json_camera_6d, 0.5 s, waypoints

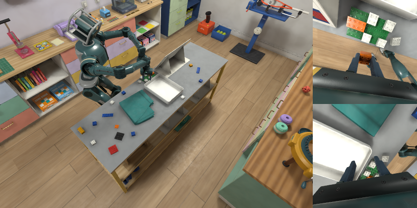R -90 -244 1675, 0 60 80, -100 -6 4, 54. L -146 -388 1811, -2 61 79, -62 62 -49, 30. Base. Camera 2114, 1 -60 -80
{"right": {"position": [-0.090, -0.244, 1.675], "rotation": [-0.071, 0.801, -0.594, -0.997, -0.057, 0.042], "gripper": 0.054}, "left": {"position": [-0.146, -0.388, 1.811], "rotation": [0.787, 0.499, -0.363, -0.617, 0.617, -0.489], "gripper": 0.030}, "base": [0.000, 0.000, 0.000]}

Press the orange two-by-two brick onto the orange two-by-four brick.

{"right": {"position": [-0.109, -0.153, 1.630], "rotation": [0.259, 0.773, -0.579, -0.966, 0.204, -0.160], "gripper": 0.054}, "left": {"position": [-0.067, -0.340, 1.824], "rotation": [0.729, 0.546, -0.413, -0.684, 0.576, -0.447], "gripper": 0.022}, "base": [0.000, 0.000, 0.000]}
